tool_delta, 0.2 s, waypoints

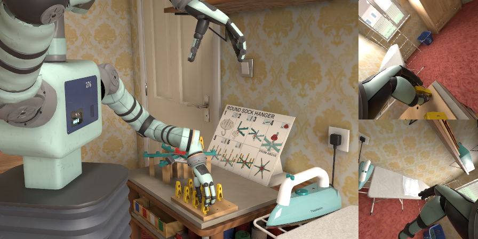R 73 29 759, 0 100 0, 98 0 -20, 81, tips 13 -10 103, 18 89 104, 3 90 105. L 63 491 1089, 0 100 0, -53 0 85, 23, tips 13 -21 105, 18 -56 105, 3 -57 106. Base. Camera 567, -1 20 98, 100 3 0

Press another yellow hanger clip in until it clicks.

R500500500500500500500 L500500511500500500500t500500500i500500500m500500500
